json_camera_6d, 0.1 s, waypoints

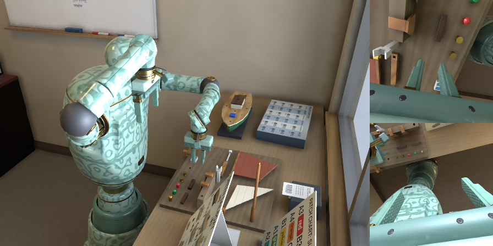R -122 -41 1115, 1 87 50, -33 47 -82, 110. L 56 156 1429, 0 85 52, -94 -17 28, 28. Base. Camera 1800, -1 -87 -50
{"right": {"position": [-0.122, -0.041, 1.115], "rotation": [0.945, 0.158, -0.287, -0.327, 0.475, -0.817], "gripper": 0.110}, "left": {"position": [0.056, 0.156, 1.429], "rotation": [-0.330, 0.494, -0.805, -0.944, -0.170, 0.283], "gripper": 0.028}, "base": [0.000, 0.000, 0.000]}

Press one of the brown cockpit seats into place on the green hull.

{"right": {"position": [-0.123, -0.042, 1.115], "rotation": [0.945, 0.157, -0.287, -0.327, 0.476, -0.816], "gripper": 0.110}, "left": {"position": [0.035, 0.186, 1.400], "rotation": [-0.330, 0.497, -0.803, -0.944, -0.170, 0.283], "gripper": 0.028}, "base": [0.000, 0.000, 0.000]}
